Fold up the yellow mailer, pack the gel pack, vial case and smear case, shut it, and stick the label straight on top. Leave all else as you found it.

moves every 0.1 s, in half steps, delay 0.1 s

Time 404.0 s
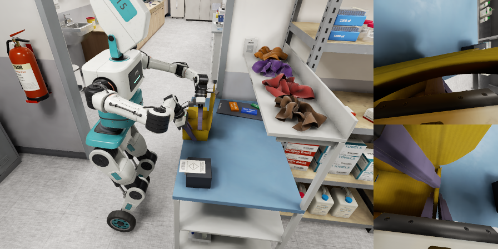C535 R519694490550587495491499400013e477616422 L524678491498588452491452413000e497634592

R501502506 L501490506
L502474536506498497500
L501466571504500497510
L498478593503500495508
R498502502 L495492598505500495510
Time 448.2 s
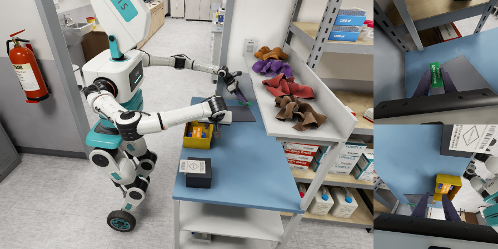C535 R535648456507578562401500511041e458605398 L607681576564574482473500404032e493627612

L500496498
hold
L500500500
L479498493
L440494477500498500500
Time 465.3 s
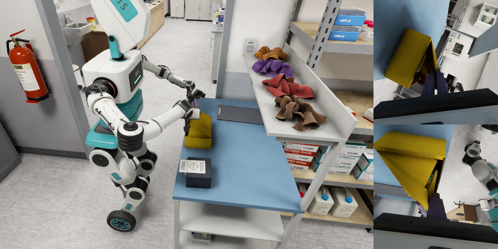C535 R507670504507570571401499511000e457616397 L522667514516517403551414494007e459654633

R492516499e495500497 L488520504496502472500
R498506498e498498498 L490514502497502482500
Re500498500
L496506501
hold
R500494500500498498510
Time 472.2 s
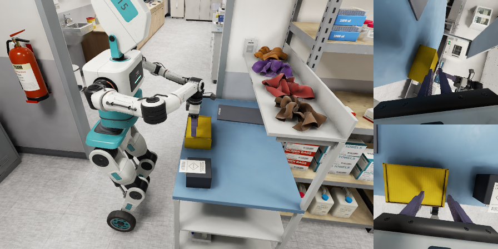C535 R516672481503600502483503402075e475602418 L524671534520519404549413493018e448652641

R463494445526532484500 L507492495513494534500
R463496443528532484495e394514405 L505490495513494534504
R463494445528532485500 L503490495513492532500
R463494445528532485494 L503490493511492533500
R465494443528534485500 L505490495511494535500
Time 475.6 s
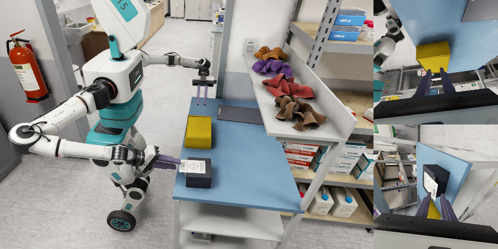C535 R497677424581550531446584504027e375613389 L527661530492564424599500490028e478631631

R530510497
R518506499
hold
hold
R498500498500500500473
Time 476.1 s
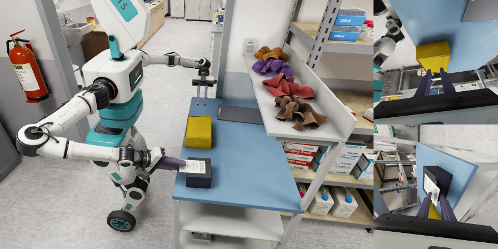C535 R502678423581550531447584504027e381612386 L527661530492564424599500490028e478631631

hold
R500500500
hold
L500500500
hold
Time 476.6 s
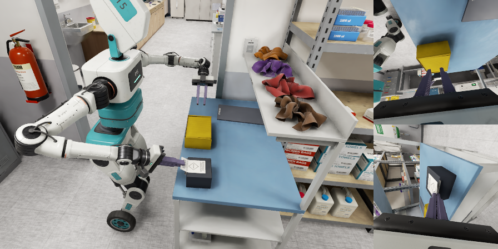C535 R502675423583547530450587503000e380612387 L527661530492564424599500490028e478631631

R496524499
R498510498
R500494498
R500476498
R502456500
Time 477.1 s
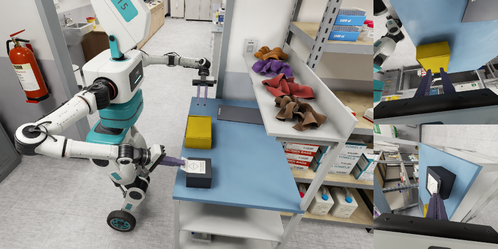C535 R502674423581549531447585504000e379612387 L527661530492564424599500490028e478631632

R500444502e479504509
R498438500
R498434500
R498440500
R498464500
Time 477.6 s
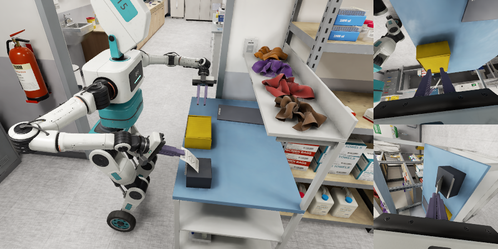C535 R501656423581550531446584504000e374612390 L527661530492564424599500490028e478631631

R500488502
hold
hold
R510502527500484498500
R519502554502470498500
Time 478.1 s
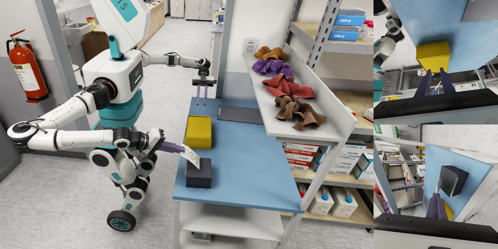C535 R502654425580549535447585501000e375613389 L527661530492564424599500490028e478631631

R522502563502464500500
R520502564500464498500
R520502564500464498500
R518502562502464500500
R518502562502464500500
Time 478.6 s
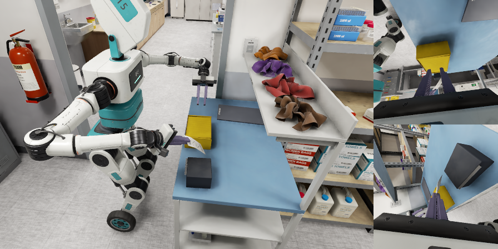C535 R507655441565548558450585486000e389614384 L527661530492564424599500490028e478631631

R518502562500464498500
R518504562500464498500
R517504560502464498500
R517502560502464498500
R517502560502464500500e591488512
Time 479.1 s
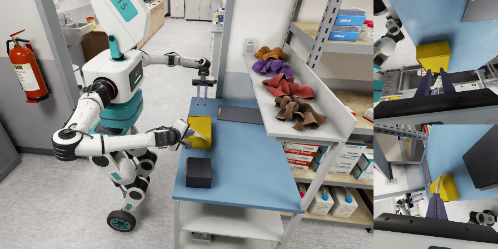C535 R512656458542547578459586471000e412611381 L527661530492564424599500490028e478631632

R515502558500464500500e596490517
R515502558500464498500e593492524
R515502558502464498500
R517502556502464498500
R517502556500466498500
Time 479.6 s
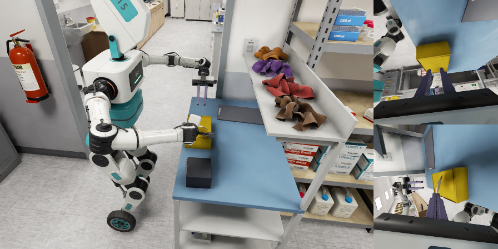C535 R517656475513545588472587459000e438609386 L527661530492564424599500490028e478631631

R517502556500466498500e585520550 Le500500500
R515504554502464500500e584534558 Le500500500
R515504554502464500500e583538568
R517502554500466498500e576536575
R516502550500468498500e571534582
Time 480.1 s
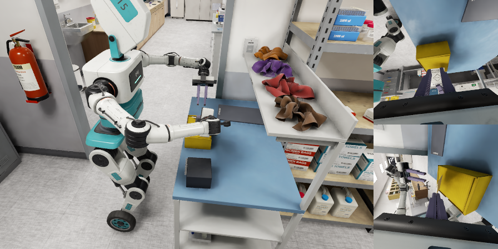C535 R521657490482545588489588453000e462616402 L527661530492564424599500490028e478631631

R509504529500480498500
R504502510
hold
hold
R499518496 L497516466
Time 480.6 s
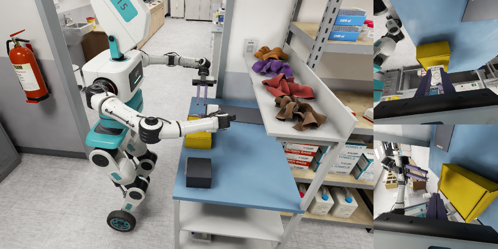C535 R523657495472545585495588452000e472620413 L527661530492564424599500490028e478631631

R498536490 L493530430500498502500
R500540486502500502500e494534503 L491536416
R500536484e490546504 L493538426
R498532486502500500500e492544503 L495540452
R500530486e488542504 L496540476
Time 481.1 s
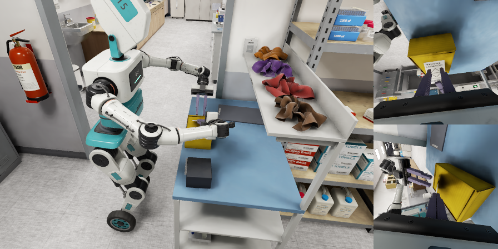C535 R523667492472544585495588453000e470629414 L525671512492564424600501490028e484636622

R500526486502500500500e489544508 L498526490
R498526488504500499500e490548512
R499524492506500499500e491552518
R499522494e491548522
R499516496502500500500e494530515
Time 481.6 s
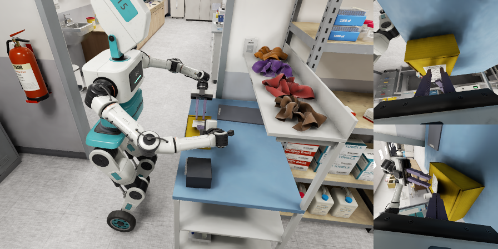C535 R522673489472541587496590456000e468640416 L525674510492564424600501491028e484638621

hold
hold
R500498500
hold
hold
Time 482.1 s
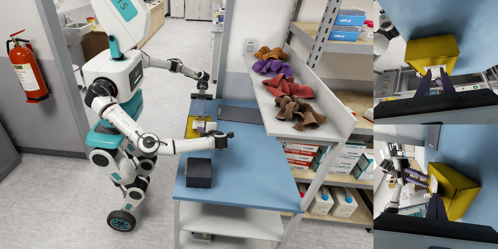C535 R522674489472541587496590457000e467644418 L525674511492564424600501491028e484637621

L500506500
L500512500
L500514500
R500500500500500500510 L500514500
R500500500500500500507
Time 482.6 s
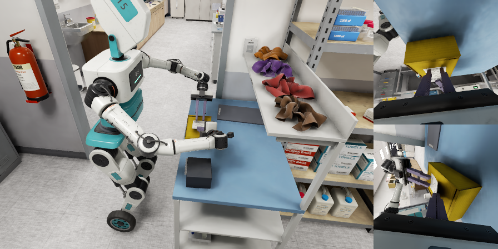C535 R522674489472541587496590457000e467644418 L525676510493564423600500491028e483638621

R500500500 L500510502
hold
hold
R500498500500500500505
hold
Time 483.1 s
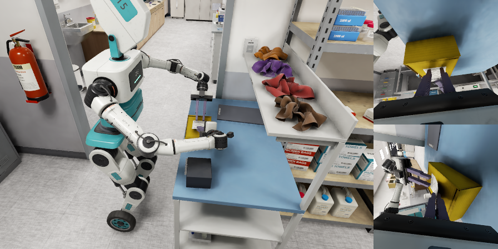C535 R522674489472541587496590457004e467644418 L525676510493564423600500491028e483639621

R502498500
hold
hold
R500500500500500500505
hold
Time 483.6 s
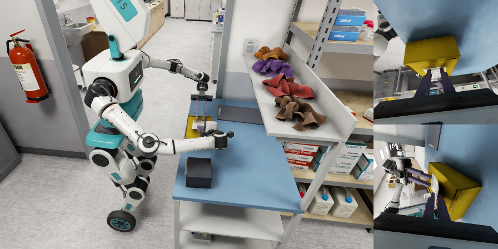C535 R522673489472541587496590457013e467643418 L525676510493564423600500491028e483639621

R501498496
R498494476494506501500
R497490456484512502500
R497494454477516506500
R498500462471516507500
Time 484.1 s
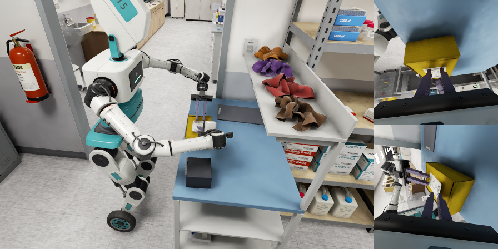C535 R521672481478549584490585448013e463641411 L525676510493564423600500491028e483639621

R497508470469516507500
R498514474471516507500
R499524482483512505500
R501530492 L500510498
R499524496500504502500 L498510486
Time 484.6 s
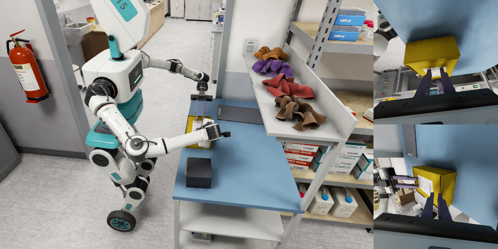C535 R521675476485564575480573434012e459637405 L525676510493564423600500491028e483639621

R499522496498502502500 L497510470
L498510464
L498510462
L496510462
L496510462
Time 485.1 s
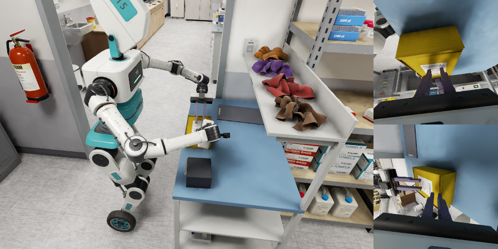C535 R521675476486563576479573435012e459638405 L524676502493564423600500490028e486639616

L496510462
L498510464
L498510462
L496510462
L496510464
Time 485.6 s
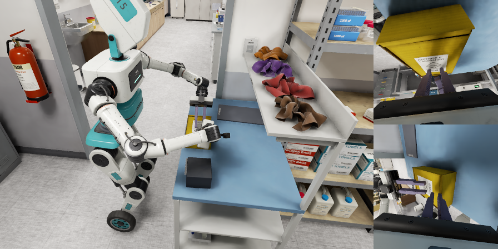C535 R521675476486563576479573435012e459638405 L523676492493564423600500491028e490640609

L498510464
L498510462
L496510464
L499510480
L501508494
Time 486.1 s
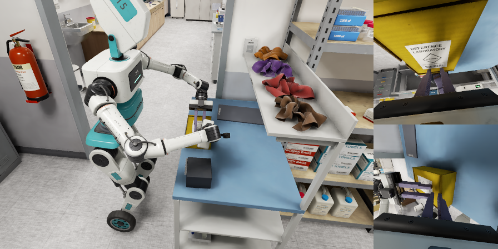C535 R521675476486563576479573435012e459638405 L522676482493564423600500490028e493640601

hold
hold
R496478488500502500506 L502470510504500499500
R490438475502504500527 L501434522506500499507
R476420453511510494500 L498430551510500498500
R465434431519514493540 L495456582514500500514
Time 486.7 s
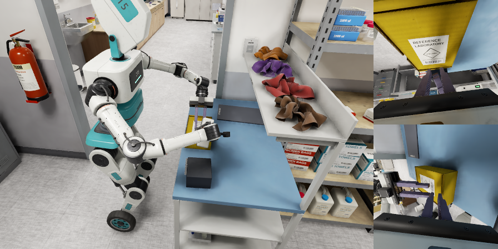C535 R520666472489562578478575437013e453635399 L522667485493566425600500491028e494634604

R463444419523514492540 L496470594516500500500
R466450424521514493519 L495474596518502499520
R479470455514508496500 L495474596518502499500
R492490485 L495472596518500499506
L497474598518500499500
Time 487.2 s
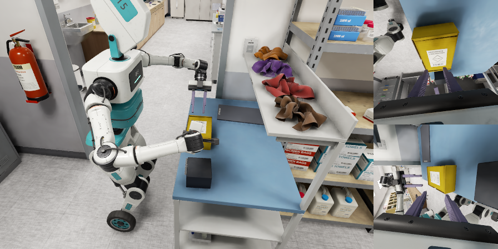C535 R511654455502549587477585453060e437632389 L521659511494577437600500491054e489624619

R500502502500500500500 L497474598518500499506
L495472598518502499500
L496474590518502499500
L498486555
L499496518504500501500
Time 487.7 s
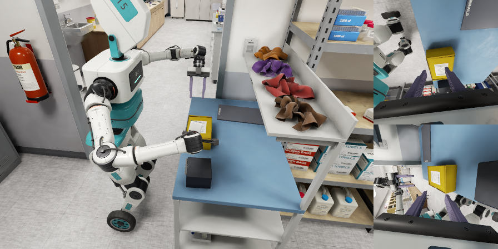C535 R511654455502549587477585453060e437633389 L520651537496586449600500491060e482618630

hold
hold
hold
hold
hold
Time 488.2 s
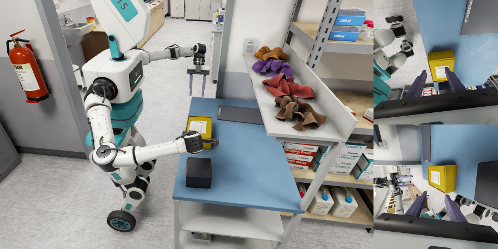C535 R512654455502549587477585453060e437633389 L520651538495587450600500491060e483617629

hold
hold
hold
hold
hold
